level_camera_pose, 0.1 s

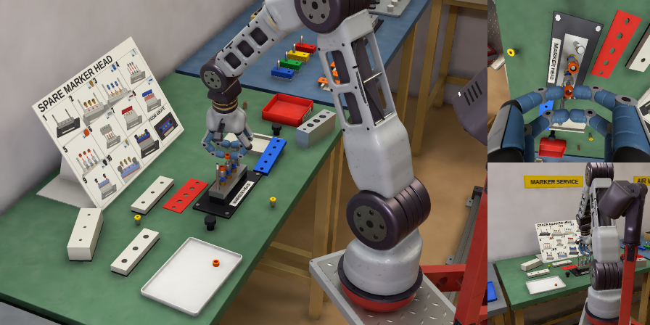R -40 972 1476, 4 98 17, -98 1 19, 10, tips 18 -13 131, 18 13 130, -18 8 128, -18 -7 128. Base. Camera 1078, 0 56 83, 100 0 0
R490743619504598517402501519010t500500500i500500500m500500500r500500500 B500500500

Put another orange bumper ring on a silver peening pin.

R490745619504598517402501519000t500503498i500495498
